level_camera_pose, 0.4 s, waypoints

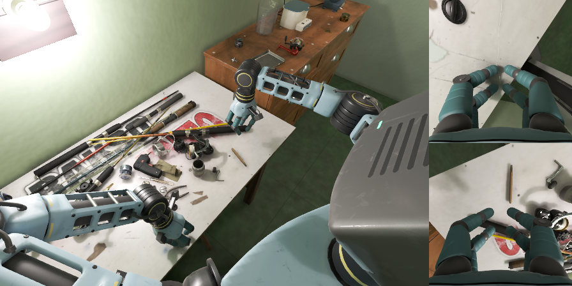R 115 621 577, 2 100 -3, -85 0 -52, 20, tips 19 -18 131, 19 18 131, -19 18 131, -19 -18 131. L -80 714 214, 24 97 -5, 95 -25 -20, 8, tips 19 13 130, 19 -11 129, -19 -11 129, -19 11 129. Camera 734, 2 78 63, 100 -3 0
R529655394502600497415500448020t500500500i500500500m500500500r500500500 L480678303524597495595475480008t500500500i500500500m500500500r500500500

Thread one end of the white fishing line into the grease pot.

R535632400502600497415500448020t500501500 L480679304524597495595475480014t500502501i500496502m500496502r500504502
